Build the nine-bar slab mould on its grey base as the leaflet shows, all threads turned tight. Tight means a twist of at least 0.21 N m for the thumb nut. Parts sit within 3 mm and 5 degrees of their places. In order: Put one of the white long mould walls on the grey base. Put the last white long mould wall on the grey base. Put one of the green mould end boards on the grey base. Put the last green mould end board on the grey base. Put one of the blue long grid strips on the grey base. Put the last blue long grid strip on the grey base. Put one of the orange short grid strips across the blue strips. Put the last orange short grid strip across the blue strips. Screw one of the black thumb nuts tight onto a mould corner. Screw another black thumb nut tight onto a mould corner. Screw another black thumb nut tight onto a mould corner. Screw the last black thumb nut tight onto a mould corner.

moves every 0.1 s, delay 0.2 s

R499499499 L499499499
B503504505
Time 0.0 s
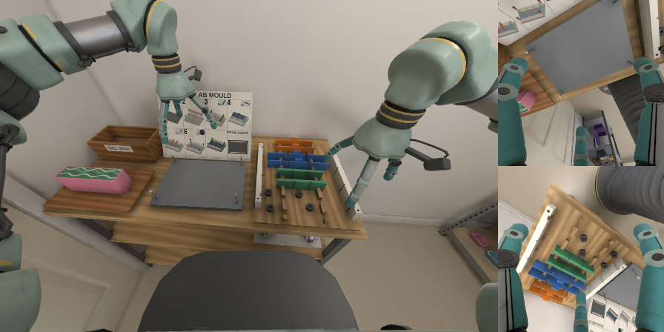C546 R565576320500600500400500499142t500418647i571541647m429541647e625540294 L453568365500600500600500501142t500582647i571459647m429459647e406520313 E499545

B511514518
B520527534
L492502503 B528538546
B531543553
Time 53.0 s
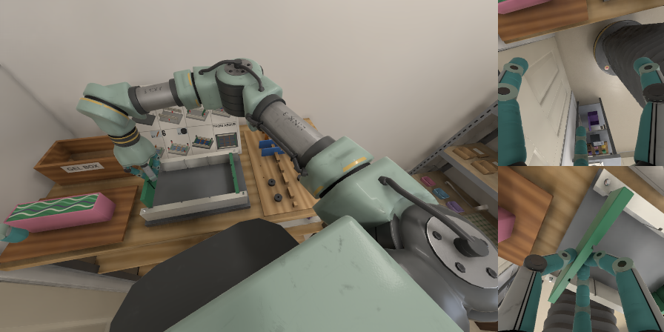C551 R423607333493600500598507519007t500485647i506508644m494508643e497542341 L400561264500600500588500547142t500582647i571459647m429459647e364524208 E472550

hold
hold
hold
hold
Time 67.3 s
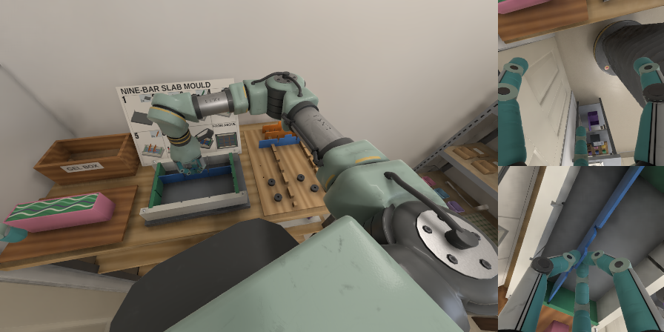C551 R453616346499600508520508402001t500491647i506506645m494506646e523552353 L399561264500600500588500547142t500582647i571459647m429459647e364523208 E472550

R502496500t500498500i502501500m498501500
R504486501t500497499i503501500m497501500
R509476503t500492499i507503500m493503500
R522469511t500484499i515507501m485506500
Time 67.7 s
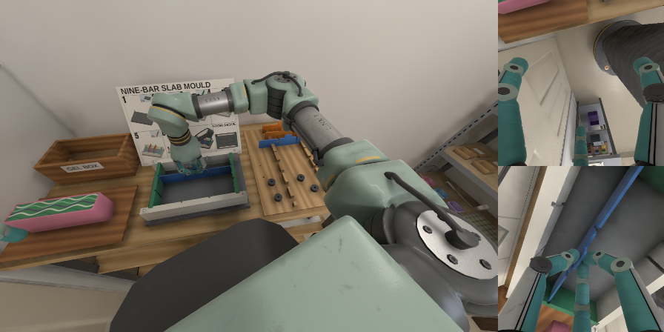C551 R453615346499600507520507402006t500488648i508507646m492507647e523552353 L399561264500600500588500547142t500582647i571459647m429459647e364523208 E472550

R537469519
R551478527499501500500t500492499i509504500
R559488530498501500500i504501500
R562495532
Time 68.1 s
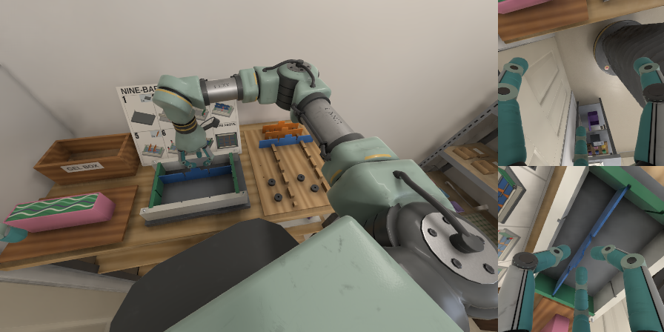C551 R460606350499600508520508402034t500474647i521513647m480512647e529547354 L400561264500600500588500547142t500582647i571459647m429459647e364523208 E472550

R562498532498500500500
R562499532i501500500
R562499532
R563499532499501499500
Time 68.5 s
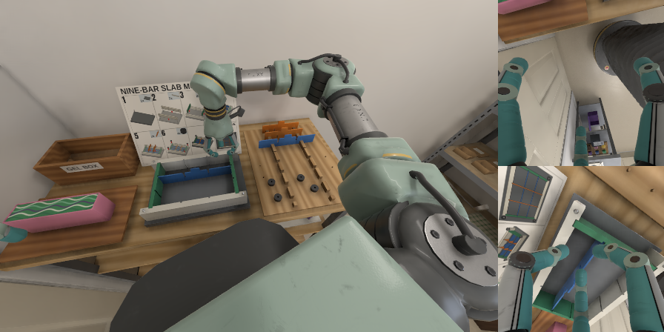C551 R480605361499600505519506402037t500473646i523513647m477514647e548544355 L399561264500600500588500547142t500582647i571459647m429459647e364523207 E472550

R563499533498501499500
R563499533
R562499533
R562499532499500500500
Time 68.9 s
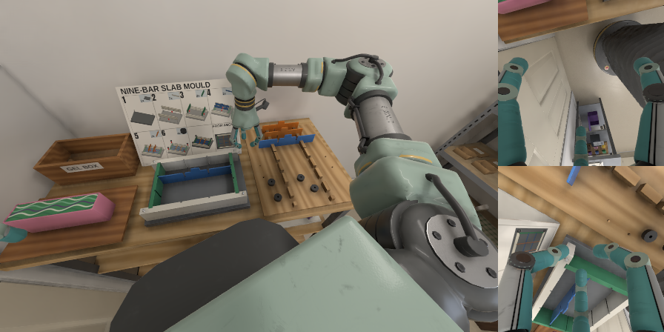C551 R500605371499600504518504402038t500473646i523514647m477514647e567544353 L399561264500600500588500547142t500582647i571459647m429459647e364524207 E472550

R562498532499500500500
R562498532498501499500
R562499532
R560503531
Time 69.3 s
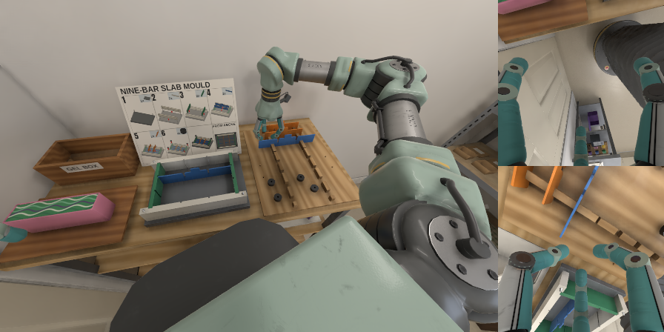C551 R517605381499600502518502402038t500473646i523514647m477514647e581544348 L399561264500600500588500547142t500582647i571459647m429459647e363524207 E472550

R556508529
R543515522499500500500
R528518514
R514515506
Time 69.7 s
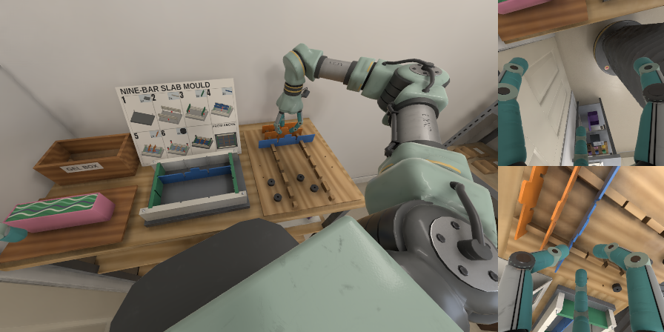C551 R539606392500600501517501402038t500473646i523514647m477514647e590545344 L399561264500600500588500547142t500582647i571459647m429459647e363524207 E472550

hold
hold
hold
hold
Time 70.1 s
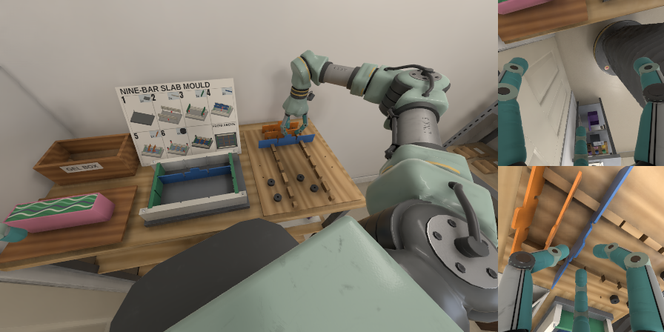C551 R544611395500600499518500402038t500473646i523514647m477514647e592547343 L399561264500600500588500547142t500582647i571459647m429459647e363523207 E472550

hold
hold
R499499498
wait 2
R499498498
hold
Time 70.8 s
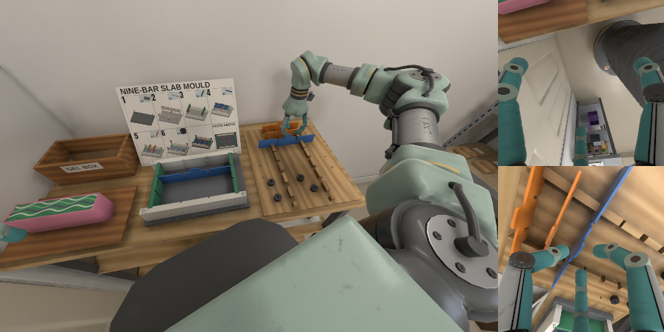C551 R544611395500600500517500402038t500473646i523514647m477514647e592547343 L399561264500600500588500547142t500582647i571459647m429459647e363524207 E472550

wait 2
R500505499t500504500i496498500m504497500
R500511499
R500517499t500504500i496498500m505497500
R500517499t500504500i496497500m505497500
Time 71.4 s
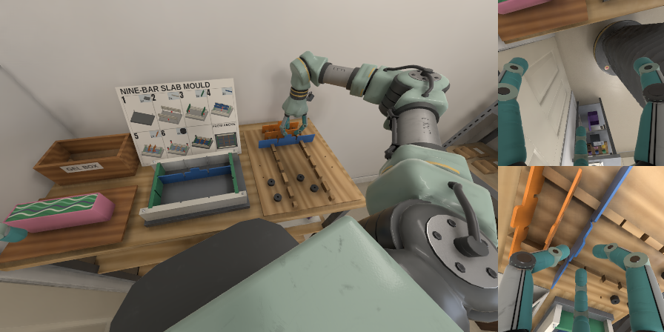C551 R544612395500600500517500402034t500475646i522513647m479512647e592547343 L399561264500600500588500547142t500582647i571459647m429459647e363524207 E472550

R500513499t500504500i496497500m505497500
R500507499t500504500i496497500m505497500
R500503499t500504501i496498500m505497500
Rt500504501i495498500m505497500
